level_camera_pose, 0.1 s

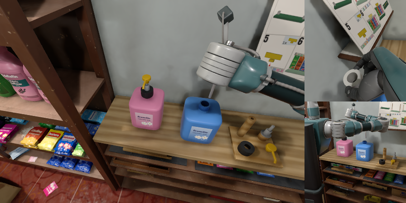R 236 257 436, -2 56 83, 100 0 2, 23, tips 15 20 124, 15 72 125, 6 45 62, -10 43 56, -22 41 51. Base. Camera 651, 0 71 70, 100 0 0
R559564359498556583600500502023t500500500i500500500m500500500r500500500l500500500 B500500500

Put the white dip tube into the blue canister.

R556566360501557582600501498008t502521495i503479494l501500500
